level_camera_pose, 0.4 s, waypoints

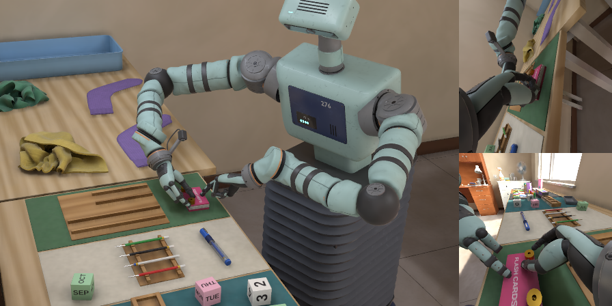R -74 839 1443, 69 71 -13, -19 0 -98, 17, tips 15 18 105, 13 59 106, 5 37 62. L 1 856 1448, -35 93 -11, 86 28 -43, 0, tips 28 -65 79, 25 -93 102, 5 -34 53. Base. Camera 868, 2 44 90, 100 -4 0
R482710611569571487481500402017t500500500i500500500m500500500 L500714612465593489586528457000t500500500i500500500m500500500 B500500500

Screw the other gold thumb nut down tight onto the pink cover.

R481710611569571487482500402016t496501500i500499500 L500718611470594486587521456000t500500501i500532504
